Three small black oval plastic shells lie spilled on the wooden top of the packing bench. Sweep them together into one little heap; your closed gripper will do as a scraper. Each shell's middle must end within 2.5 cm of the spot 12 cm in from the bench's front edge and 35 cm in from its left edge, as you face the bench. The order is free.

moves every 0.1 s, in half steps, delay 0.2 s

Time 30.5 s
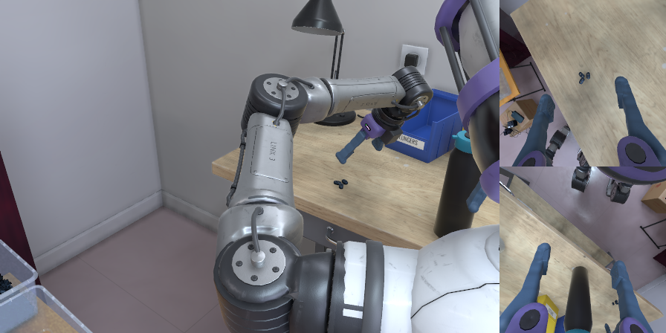C529 R604607402500600500403500523100e679567376 L563624488472586544584500554100e509570423

hold
hold
hold
hold
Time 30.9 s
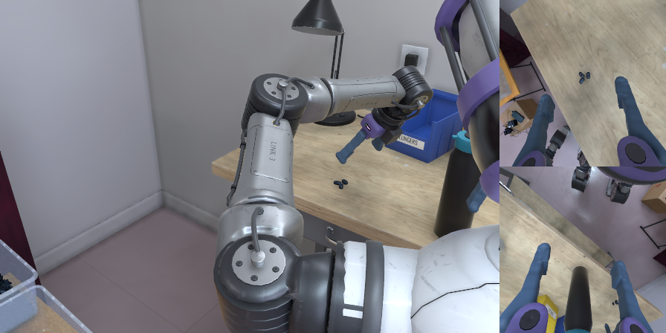C529 R604607402500600500403500523100e679567376 L563624488472586543584500555100e510570423

hold
hold
hold
hold
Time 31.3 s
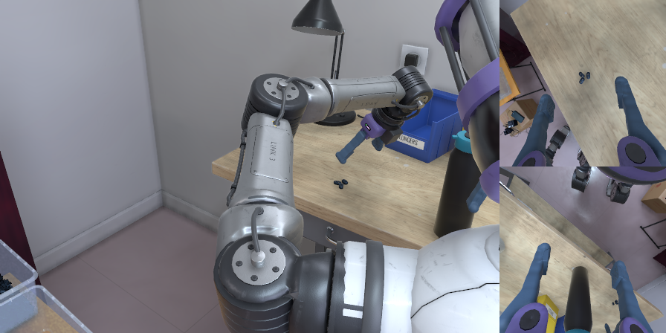C529 R604607402500600500403500523100e679567376 L562624488472586543584500555100e510570423

done
